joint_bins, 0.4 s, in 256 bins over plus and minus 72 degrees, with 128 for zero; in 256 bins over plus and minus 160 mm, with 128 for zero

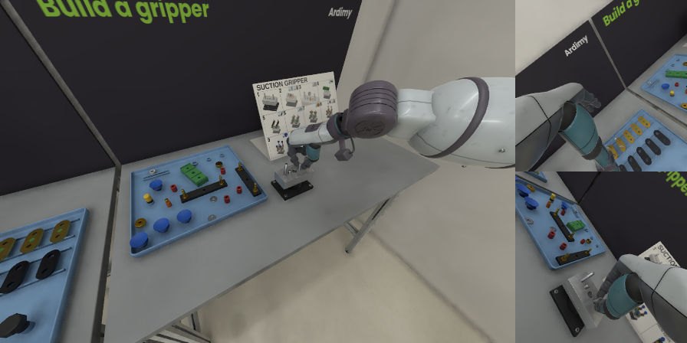R joints 128 77 -94 134 65 -58 24, 619 -268 98, 18 -15 -97, 80 60 6, 0, tips 21 46 153, 24 71 155, 9 55 80. L joints 43 81 37 116 88 -104 21, 505 547 357, 0 0 -100, -100 0 0, 119, tips 21 14 152, 30 -130 154, 6 -130 154. Torso joints 371. Base. Head -15 42. Camera 237 -21 447, 72 -19 -67, -26 -97 0

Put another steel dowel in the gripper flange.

127 128 128 128 127 129 128 0 128 128 128 128 128 128 128 128 128 128 128 128 128 128 128 128 255 128 128 128 128 128 128 128 128 128 128 128 128 128 128 128
